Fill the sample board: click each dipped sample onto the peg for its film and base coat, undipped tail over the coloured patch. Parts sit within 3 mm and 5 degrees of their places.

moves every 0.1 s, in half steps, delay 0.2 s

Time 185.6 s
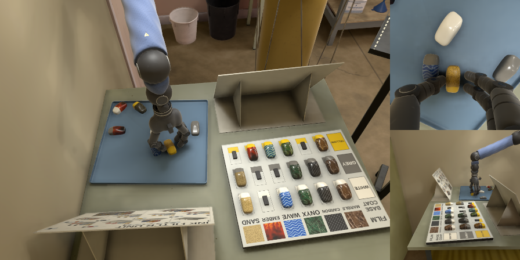C552 R464713401500600500589500545036t500470677i515529678m485529678e442586499

Rt500505500i500494500m500494500
Rt500505500m500494500
Rt500501499i500499499m500498499
Rt500511496i500492497m500491497
Rt500521491i500485494m500484493
Rt500528487i500480492m500479491
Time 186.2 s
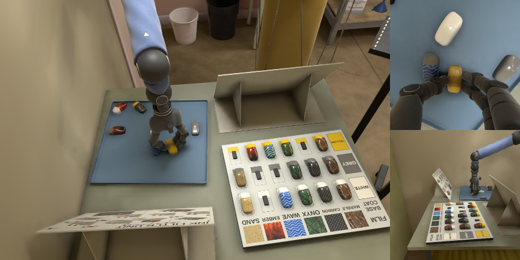C552 R464713401500600500589500545026t500475677i515524679m485523679e442586499

Rt500526488
R501488502i500480493m500479492
R501478502
R504466501
R504456501500496500500
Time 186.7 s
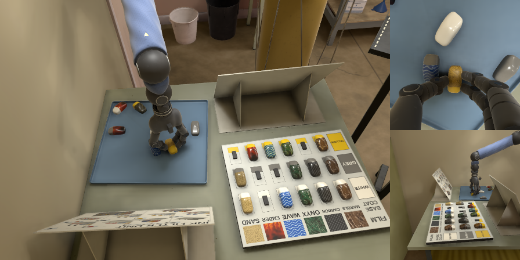C552 R464712401500600500589500545023t500477676i515522678m485522678e442585499

R513452499500476500500
R524456496500456500500
R537466494502444501500
R544476491502438499500
R550486491502434499500e520486466
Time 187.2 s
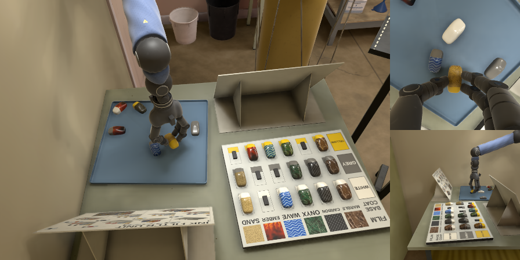C552 R466702400500600500580500560023t500477676i515522678m485522678e441582500

R552494491502436501500
R555494488500436500500
R555498490501436498500
R555496490501436498500
R552496491502436499500
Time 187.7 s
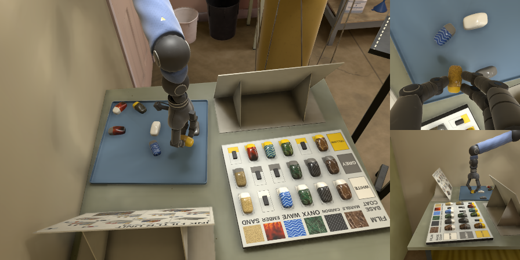C552 R481700396500600501526499597023t500477676i515522678m485522678e447578491

R555496490502436501500
R555496490500436500500
R555496490500436500500
R553496490500436500500
R555496490500436500500
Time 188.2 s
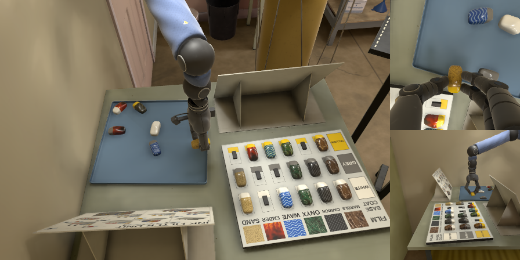C552 R493700394499600503472497596023t500477676i515522678m485522678e452577484

R554496492502436501500
R555498490502436501500e533478461
R553498490500436500500
R555496490500434500500
R552498491500436500500
